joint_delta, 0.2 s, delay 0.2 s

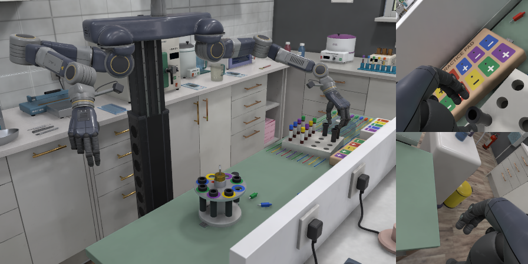R joints 106 102 -94 118 73 -52 45, 379 -438 246, 0 0 -100, 92 -39 0, 45, tips 15 17 124, 24 77 125, 7 77 126, -10 40 66, -21 39 60. L joints 86 85 -106 61 116 -41 -38, 467 595 121, 0 0 -100, -100 0 0, 37, tips 15 -21 125, 24 -73 126, 7 -73 125, -10 -40 66, -22 -39 60. Torso joints 700. Base. Camera 1278 -729 677, -75 54 -38, 59 80 -2

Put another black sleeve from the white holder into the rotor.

R500500500500500500500501t500500500m500500500r500500500l500500500 L502497499502496505501501t500500500i500500500m500500500r500500500l500500500 B500500500
